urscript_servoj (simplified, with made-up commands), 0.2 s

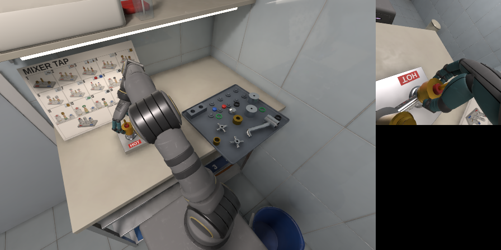R joints -17 35 -29 78 48 93 -127, 483 75 81, 0 0 -100, -34 94 0, 37, tips 13 13 104, 20 63 105, 5 63 105. Torso joints 463. Base. Head -34 50. Camera 4 115 591, 53 -36 -76, -56 -83 0
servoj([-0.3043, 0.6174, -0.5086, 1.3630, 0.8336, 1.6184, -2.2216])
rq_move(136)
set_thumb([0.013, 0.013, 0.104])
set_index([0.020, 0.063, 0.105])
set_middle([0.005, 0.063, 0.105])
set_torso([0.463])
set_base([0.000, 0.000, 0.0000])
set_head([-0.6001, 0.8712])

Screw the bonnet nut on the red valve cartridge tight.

rq_move(188)
set_thumb([0.014, 0.030, 0.102])
set_index([0.019, 0.055, 0.104])
set_middle([0.005, 0.054, 0.103])
set_base([0.000, 0.000, -0.0002])
set_head([-0.6024, 0.8718])
